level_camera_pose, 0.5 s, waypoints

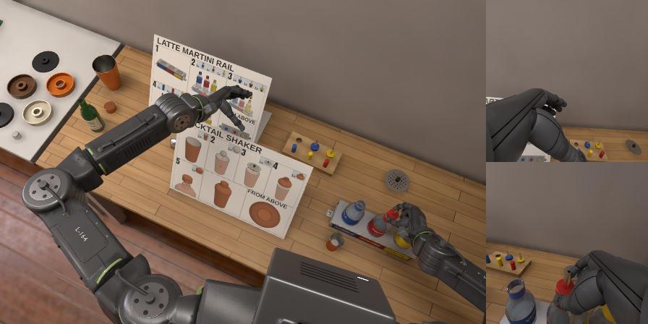R 415 1043 320, -44 84 33, 58 -2 82, 12, tips 14 25 104, 13 63 105, 5 38 56, -8 35 50, -18 34 45. L 3 833 530, 76 64 -13, -17 0 -99, 81, tips 13 10 103, 18 -89 104, 3 -90 105, -11 -90 102, -23 -88 86. Base. Camera 1243, 0 91 42, 100 0 0
R604761330456584533558498582012t500500500i500500500m500500500r500500500l500500500 L501708383576564487483500401081t500500500i500500500m500500500r500500500l500500500 B500500500

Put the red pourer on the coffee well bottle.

R604765330456584533558498582000t501511497i501488498m500500498r500500499l500500498 L501708382576564487483500401081l499500500
